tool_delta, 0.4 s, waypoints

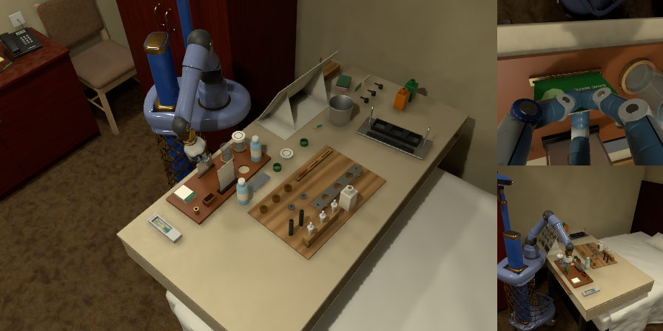R -264 1369 1276, 20 96 18, 93 -24 28, 0, tips 0 -5 146, 6 4 146, -8 5 146. Base. Camera 2332, -4 74 67, 100 5 0

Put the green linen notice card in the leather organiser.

R499498507500500500502t500512494i485491490m516490489
